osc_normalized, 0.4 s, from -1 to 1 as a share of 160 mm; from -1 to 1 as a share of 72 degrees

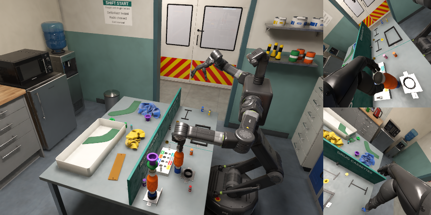R 417 -130 391, 0 0 -100, 100 0 0, 96, tips 15 -12 123, 21 106 124, 4 106 125, -13 107 122, -28 104 102. L 373 521 205, 0 0 -100, -31 95 0, 40, tips 14 -19 125, 24 -73 126, 6 -74 126, -10 -43 56, -22 -42 51. Base. Camera 171 1434 1009, 29 -81 -50, -94 -35 3

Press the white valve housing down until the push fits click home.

[0.000, 0.000, 0.000, 0.000, 0.000, 0.000, -1.00, 0.000, 0.000, 0.000, 0.000, 0.000, 0.000, 0.000, 0.000, 0.000, 0.000, 0.000, 0.000, 0.000, 0.000, 0.000, -0.001, -0.001, 0.030, 0.000, 0.000, 0.000, 0.14, 0.006, 0.003, 0.000, 0.000, 0.000, 0.000, 0.000, 0.000, 0.000, 0.002, 0.007, 0.034, -0.002, 0.007, 0.020, 0.000, 0.000, 0.000]
